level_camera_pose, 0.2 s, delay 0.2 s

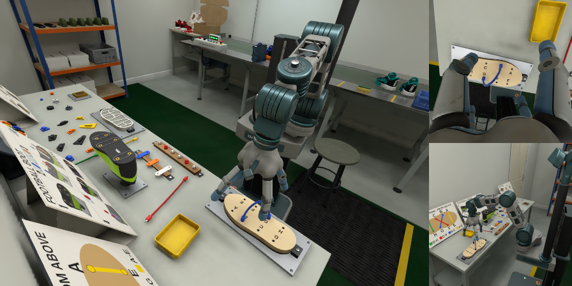R 134 449 431, -4 100 -1, -28 0 96, 125, tips 0 -73 163, 104 0 153, 0 70 164, -104 0 153. Base. Camera 609, 4 57 82, 100 -7 0
R534612358496600499472500596125t500500500i500500500m500500500r500500500 B500500500

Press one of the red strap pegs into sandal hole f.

R534612358496600499472500596160t500480494i490500505m500523494r510500505
